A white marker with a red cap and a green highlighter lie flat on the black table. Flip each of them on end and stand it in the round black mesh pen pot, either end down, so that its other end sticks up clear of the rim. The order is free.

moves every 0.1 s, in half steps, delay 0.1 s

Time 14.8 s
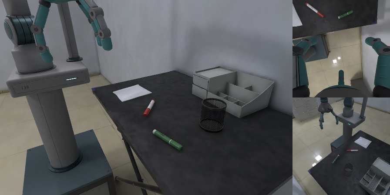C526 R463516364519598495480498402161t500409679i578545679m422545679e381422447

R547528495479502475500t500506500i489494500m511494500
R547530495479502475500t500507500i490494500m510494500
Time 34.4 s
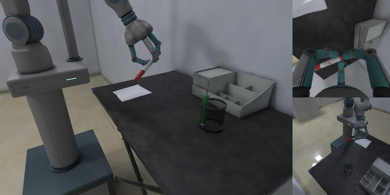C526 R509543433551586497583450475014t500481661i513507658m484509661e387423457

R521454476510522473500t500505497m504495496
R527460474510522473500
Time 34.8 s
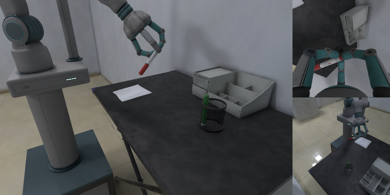C526 R515532428566575494566438458014t500482660i512507657m484509660e381422457

R534474463511520471500
R536482462514520472500
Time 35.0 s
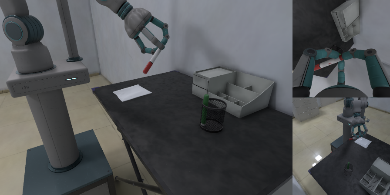C526 R517529425571570492558435451014t500482660i512507657m484509660e381422457

R537486460514518472500
R539488459513518470500
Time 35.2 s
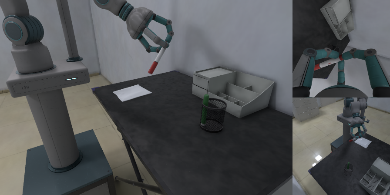C526 R523526420579560489544432442014t500482660i512507657m484509661e383423456

R539494459513518470500
R540496457515516470500
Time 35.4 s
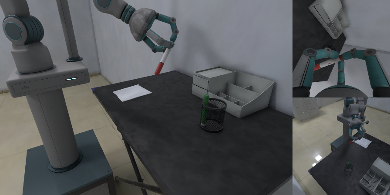C526 R527524416584552487533431436014t500482660i512507657m484509661e387424455

R541500459515514470500
R541502460515514470500
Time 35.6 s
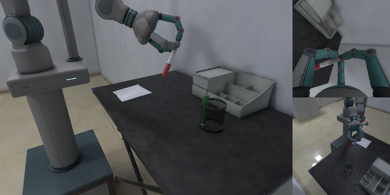C526 R532524411589544484521432430014t500482660i512507657m484509661e392426454

R543504458515514470500
R545504457514512468500
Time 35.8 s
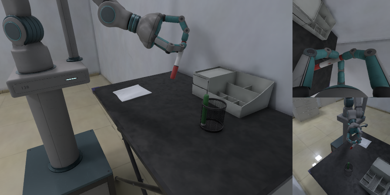C526 R537523406592535482510434425014t500482660i512507657m484509661e398429452

R544504455514510468500
R550506449514510468500
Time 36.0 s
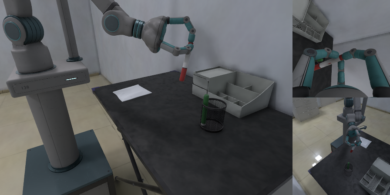C526 R542523402595525479499439421014t500482660i512507657m484509661e405432450

R562512441513510470500
R565520438509510478500
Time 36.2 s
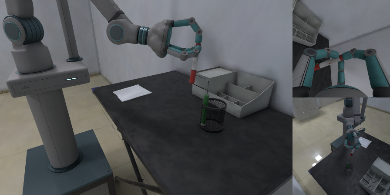C526 R547524396596515477489444418014t500482660i512507657m484509661e412438447

R558530442504508488500
R545536459502504495500
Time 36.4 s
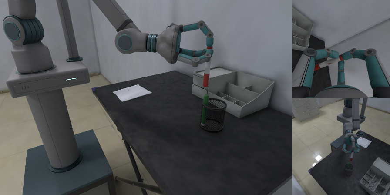C526 R555525389596507474481449416014t500482660i512507657m484509661e420444444

R526540476499502498500
R511530490
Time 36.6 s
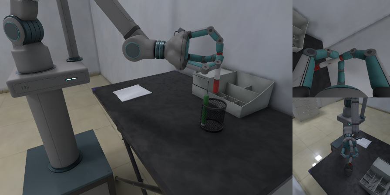C526 R560529384596506473479450416014t500482660i512507657m484509661e426450441

hold
R500500500
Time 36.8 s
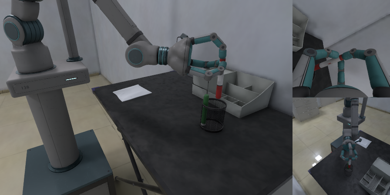C526 R561533383596505472478450416014t500482660i512507657m484509661e428453440

hold
hold
R500514500
